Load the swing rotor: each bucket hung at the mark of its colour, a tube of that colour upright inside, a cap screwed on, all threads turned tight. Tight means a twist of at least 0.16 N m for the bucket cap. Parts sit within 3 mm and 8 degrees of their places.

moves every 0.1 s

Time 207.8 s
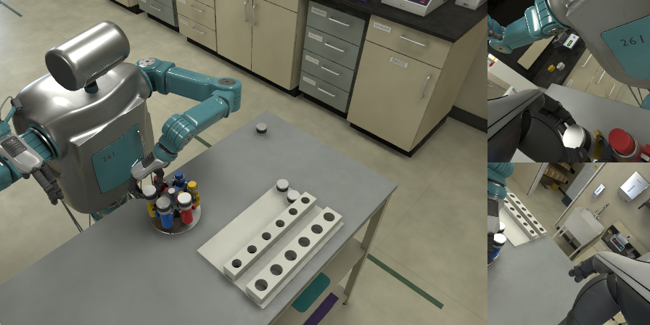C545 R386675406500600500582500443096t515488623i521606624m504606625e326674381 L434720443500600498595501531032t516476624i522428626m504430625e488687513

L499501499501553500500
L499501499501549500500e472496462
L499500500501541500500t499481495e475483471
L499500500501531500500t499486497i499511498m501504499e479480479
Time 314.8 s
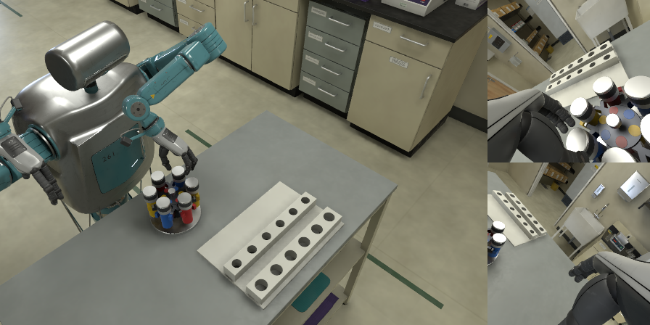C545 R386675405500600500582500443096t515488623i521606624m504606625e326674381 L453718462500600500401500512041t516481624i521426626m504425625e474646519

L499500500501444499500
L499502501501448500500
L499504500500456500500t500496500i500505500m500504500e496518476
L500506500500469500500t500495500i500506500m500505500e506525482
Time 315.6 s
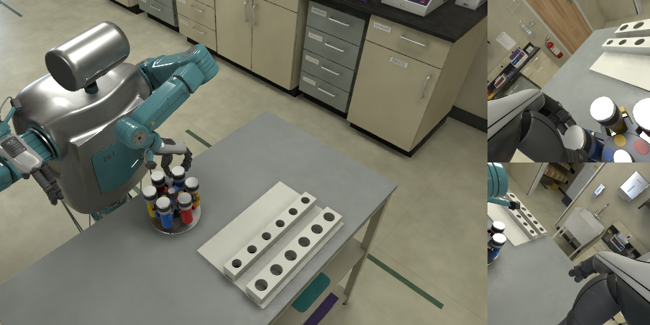C545 R386675405500600500582500443096t515488623i521606624m504606625e326674381 L452720462500600502421501439033t515478624i521429626m504430625e469655503

L500501500499528500500t503474492i499518494m500508498e498484512
L500501500499541501500t502474493i499519495m500508498e496472522
L501501500500549501500i499519495
L501501501500553500500t502475493i499518495
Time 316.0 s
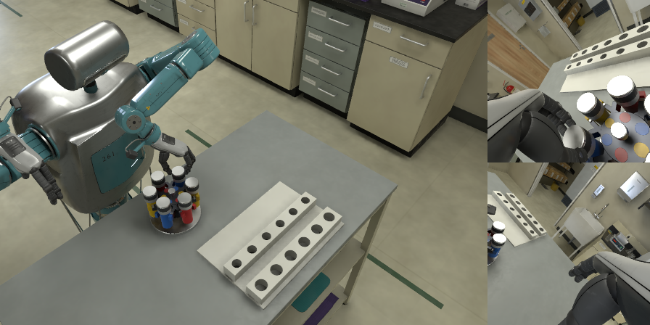C545 R385675406500600500582500443096t515488623i521606624m504606625e326674381 L452720462500600501400500496031t515477624i521430625m503431625e470647511

L501501500500555500500t502478494i500516496m501506499
L500501500500556500500t502479494i500515496m501505498
L500501500500555501500t501481495i500514497m501504499
L500501500500555501500t501482496i499513497
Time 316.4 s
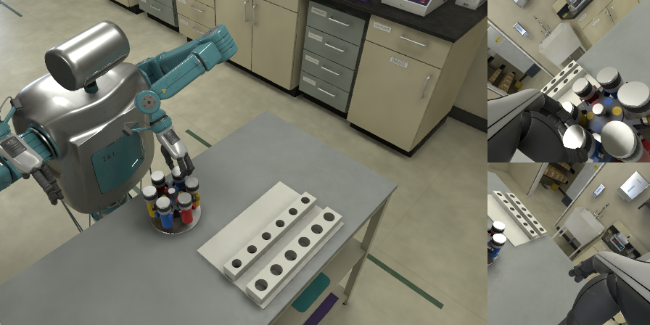C545 R386675405500600500583500444096t515488623i521606624m504606625e326674381 L452720462501600501428500570032t516477624i522429626m504431625e482652528

L501501501500555500500t501483496e526526551
L501501501499553500500
L500501500499551501500t501484496
L500501499500548501500m500504499
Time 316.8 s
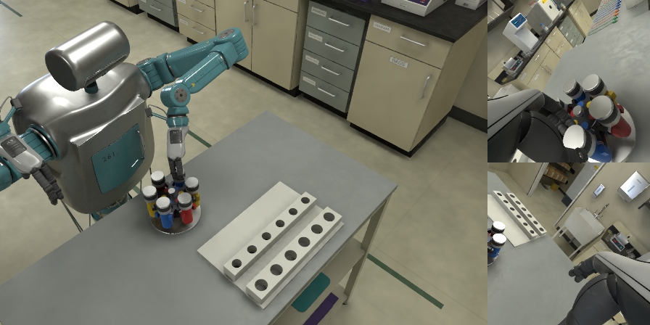C545 R386675406500600500583500443096t515488623i521606624m504606625e326674381 L452720462501600499498501600032t516477624i521429626m504430625e491663547

L501501499500545501500
L501501499500545501500e510535499
L501501499500547501500t500483496e511546488
L501501500500549501500
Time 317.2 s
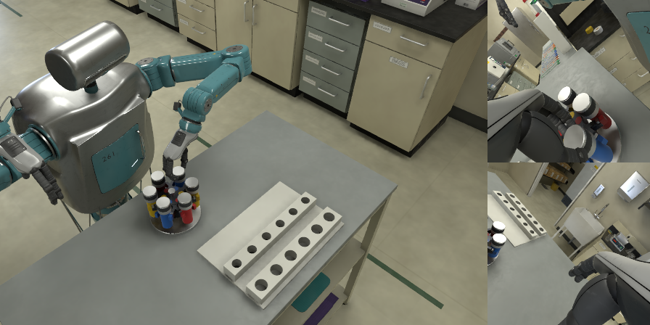C545 R385675406500600500582500443096t515488623i521606624m504606625e326674381 L453720462501600499561501579032t516477624i521429626m504431625e495678547

L500501500501552501500
L500501499501554501500
L499501499501553501500
L499501500501547501500
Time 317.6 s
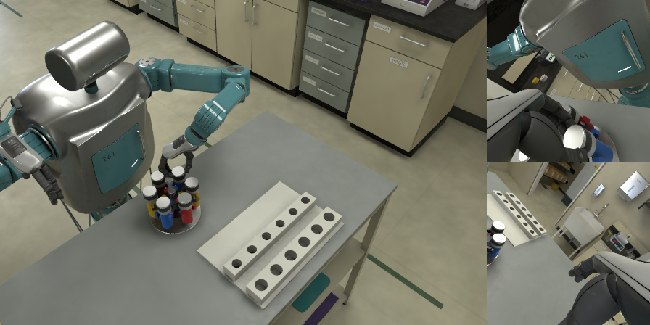C545 R386675405500600500582500443096t515488623i521606624m504606625e326674381 L453720462499600498599501515032t516477624i521429626m504431625e495687532

L499501500501538500500e490502465
L499501500501527500500t500489498i500508498m500503499
L499501500501514500500t500498500i500501500m500501500
Lt500501500i500499500m500499500
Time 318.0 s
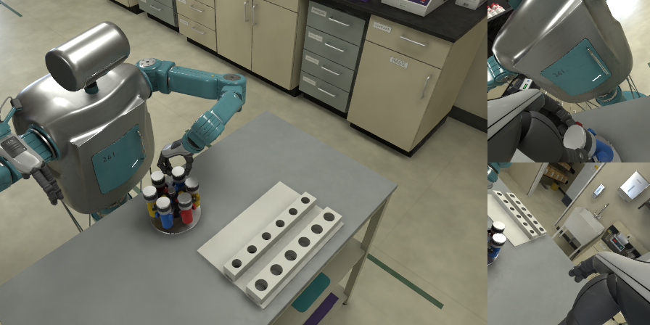C545 R385675405500600500582500443096t515488623i521606624m504606625e326674381 L452720462499600499599501483034t516479625i521429626m504430625e492688521

Lt500501500i500498500m500498500
Lt500501500i500498500m500497500
L500500500t500502500i500497500m500497500
Lt500502500m500497500
hold
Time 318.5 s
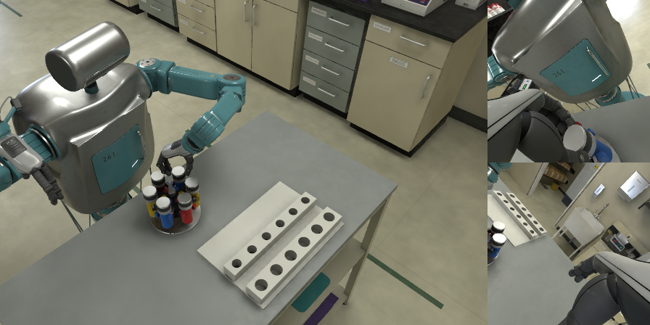C545 R385675405500600500582500443096t515488623i521606624m504606625e326674381 L452720462499600500599501483041t516481625i521425626m504426625e492688521

hold
hold
L500497500500490500500t499500500
L500494500500477500500
L501493501500463500500e510492534
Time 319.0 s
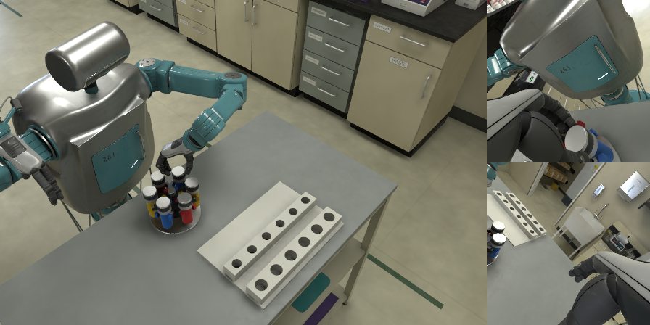C545 R385675405500600500582500443096t515488623i521606624m504606625e326674381 L452719462499600500600501499041t515482625i521425626m504426625e493688525

L500495501500453500500e510488543
L500497501500447500500e508487547
L500499500500445500500
L500500500499447500500e499475535
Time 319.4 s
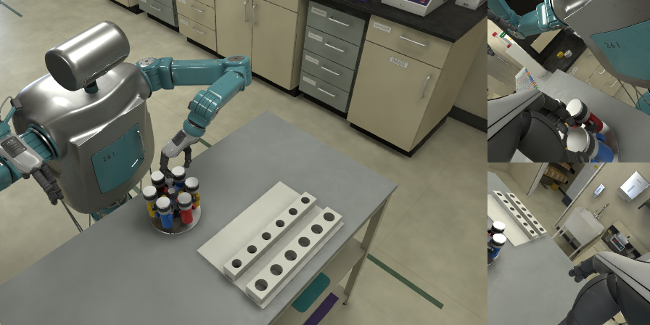C545 R386675405500600500582500443096t515488623i521606624m504606625e326674381 L453718462500600500574500567041t515482625i521425626m504426625e496682542

L500500500499450500500e495468526
L499499501499452501500
L499499500499453501500
L500500500500453500500e490468492
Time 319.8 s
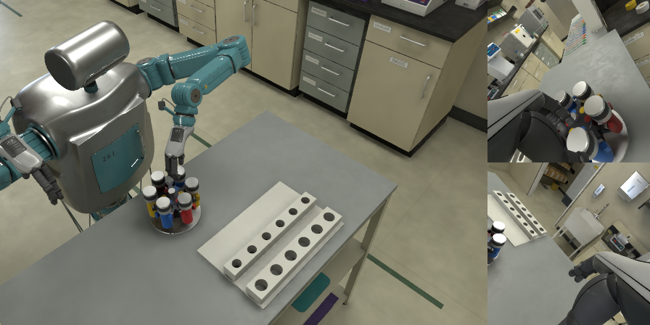C545 R385675406500600500582500443096t515488623i521606624m504606625e326674381 L453718462501600499512500599041t515482625i521425626m504426625e493669549

L500500500500452500500e485463480
L499499500500451500500
L499499499500448500500e478468458
L500500499500444500500
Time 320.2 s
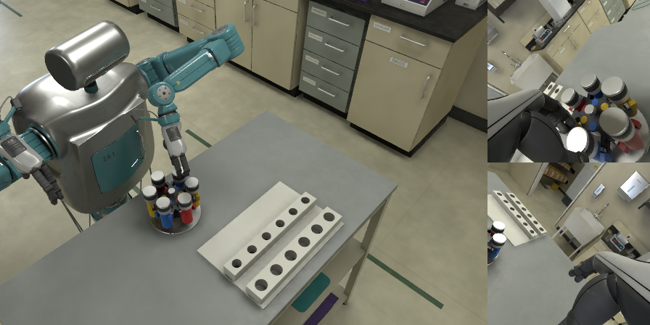C545 R385675406500600500582500443096t515488623i521606624m504606625e326674381 L452718462501600500444500583041t515482625i521425626m504426625e486655537

L500500499500442500500e467473449
L499500500500442500500
L499500500501442500500
L500501500501442500500e470495460
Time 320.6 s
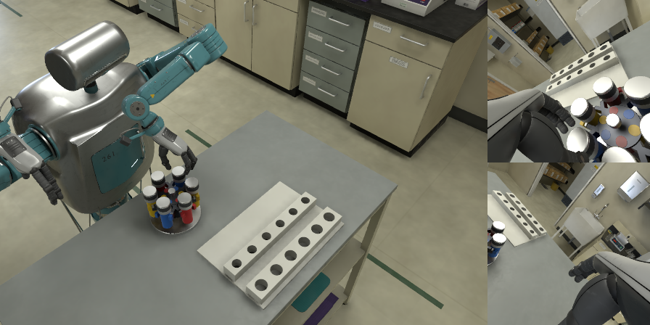C545 R385675406500600500582500443096t515488623i521606624m504606625e326674381 L453717462500600500401500512041t515482625i521425626m504426625e473647517

L499502500501445500500e471495468
L499502500501451500500t500498500i500503500m500501500e485508473
L499504500500463500500t500494500i500506500m500505500e501521479
L500507500500475500500i500506500e507523485
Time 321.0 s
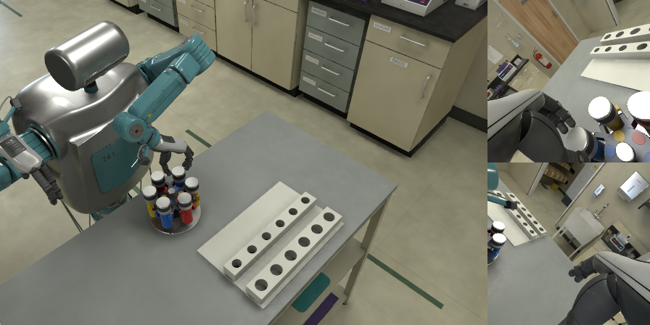C545 R385675405500600500582500443096t515488623i521606624m504606625e326674381 L452718462500600501417500445037t515480625i521427626m504427625e467650505

L500506500500487500500t500495500i500501500m500505500e505515492
Lt501491498i499506498m500501499
L499502500500509500500t502481495i499513496m501504498
L500501500500521500500t502476492i499517495m501507497e501493507
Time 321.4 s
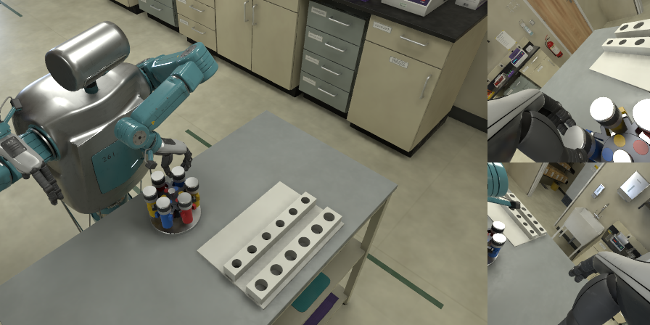C545 R385675405500600500582500443096t515488623i521606624m504606625e326674381 L452720462500600501421501439032t515477624i521429625m504429625e469654504

L500501500500535500500e495477516
L500501500500545500500t502475493i499518495m500508498e499475524
L500500501500552500500t502475493i499518495
L501501501500555501500
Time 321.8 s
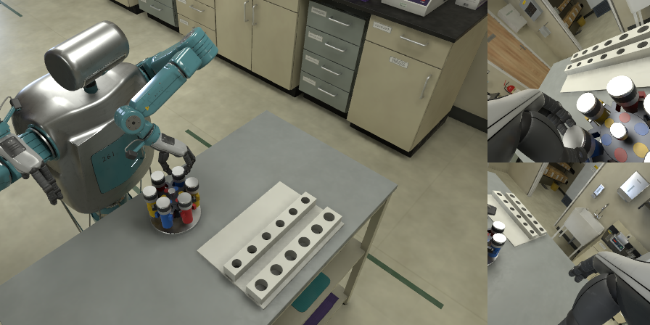C545 R385675405500600500582500443096t515488623i521606624m504606625e326674381 L452720462501600501400501496031t516476624i521430625m504430625e470646513

L501501501500555501500
L501501500500555500500t501477493i499516496m501507498
L501501500500555500500t501478494i499515496m501506498
L501501500500555500500t501479494
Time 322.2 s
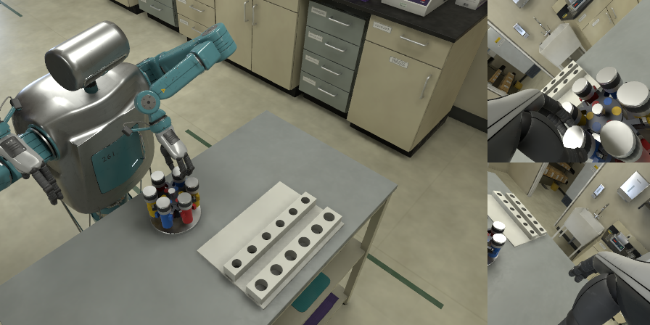C545 R385675405500600500583500443096t515488623i521606624m504606625e326674381 L452720462501600501429500570031t516476624i521430625m504430625e483652531

L501501500499554501500t501480495i499514497e524528549
L501501500500552501500
L502501500500549501500
L502501499500546501500t501481495m501505499
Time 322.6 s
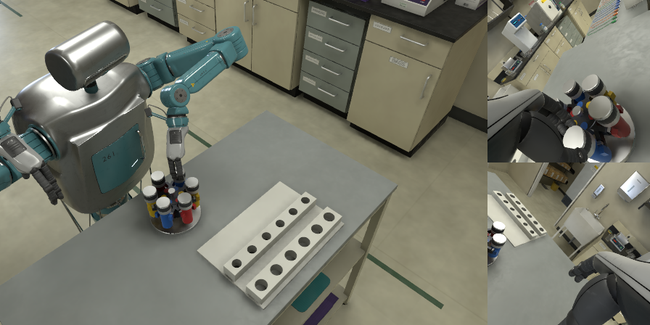C545 R385675406500600500583500443096t515488623i521606624m504606625e326674381 L452720462501600500498500600032t516477624i521430625m504430625e491664548

L502501499499545501500i499513497e511534506
L501501499500546501500t500482496e513548493
L501501499500547501500e510549481
L501501499501550501500
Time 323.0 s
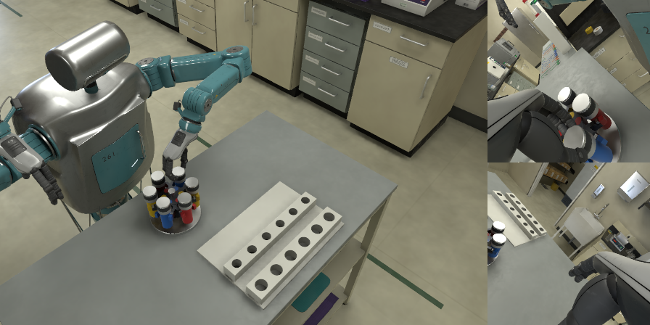C545 R386675406500600500582500443096t515488623i521606624m504606625e326674381 L452720462501600498561501579032t516477624i521430626m504430625e496680546

L501501499501554501500i499513497
L500501499501554501500t500483496
L500501499501550501500i499512497e491509456
L499501499501542501500
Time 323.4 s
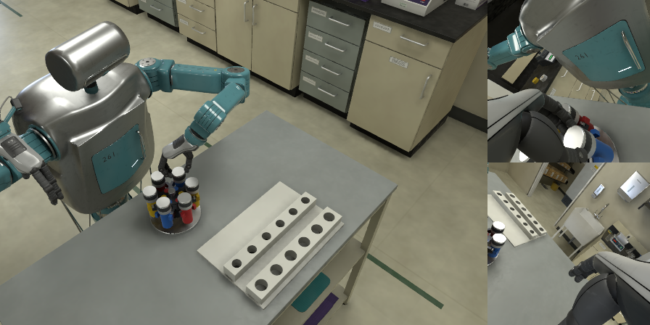C545 R386675405500600500582500443096t515488623i521606624m504606625e326674381 L453720462499600499599501515032t516477624i521430626m504430625e494688529

L499501500501533500500t500486497i499510498m500504499e490498470
L499501500501520500500t500494499i500504499m500502499
L499501500501508500500t500501500i500499500m500499500
hold
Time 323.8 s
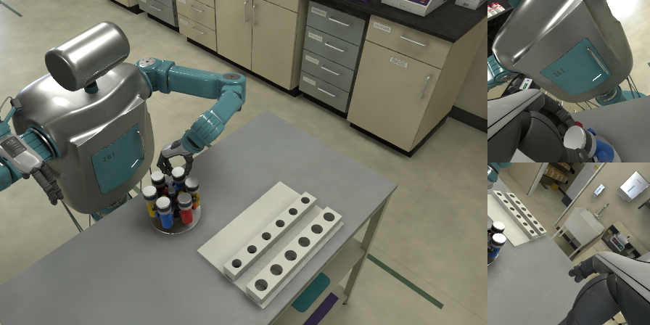C545 R385675405500600500582500443096t515488623i521606624m504606625e326674381 L452720462499600499599501483034t516478625i521429626m504429625e492688521

Lt500501500i500498500m500498500
Lt500501500i500497500m500497500
Lt500502500i500497500m500496500
Lt500502500m500498500
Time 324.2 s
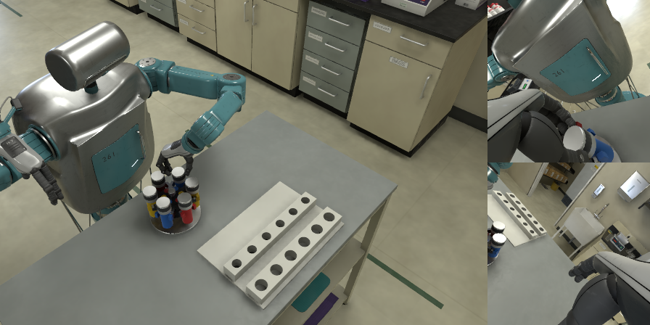C545 R385675405500600500582500443096t515488623i521606624m504606625e326674381 L452720462499600500599501483039t516480625i521426626m504426625e492688521

hold
hold
L500497500500490500500e503495510
L500494500500477500500
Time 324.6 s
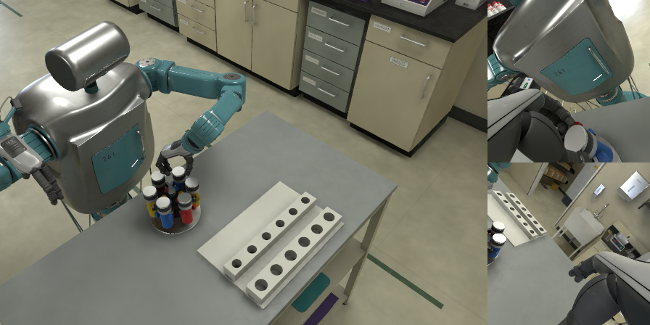C545 R386675405500600500582500443096t515488623i521606624m504606625e326674381 L452720462499600500599501489041t516482625i521425626m504426625e492687522

L501493501500464500500i500499500
L501495500500453500500e510490542
L501497500500446500500i499500500e508484547
L500499501499445500500t499500500i500501500
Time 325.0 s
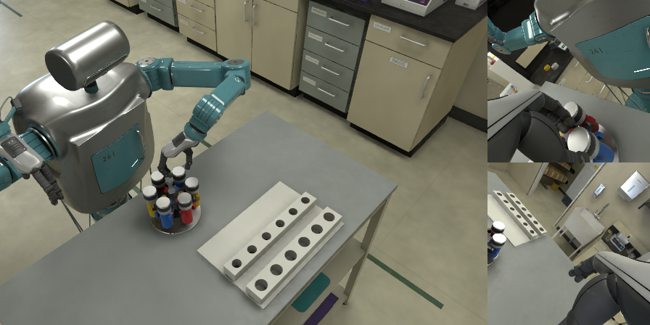C545 R386675405500600500582500443096t515488623i521606624m504606625e326674381 L453718462500600500586500551042t516482625i521424626m504426625e496682538

L500500501499448500500e498472536
L499499500499452501500
L499499500499454501500t500499500
L499500500500454500500
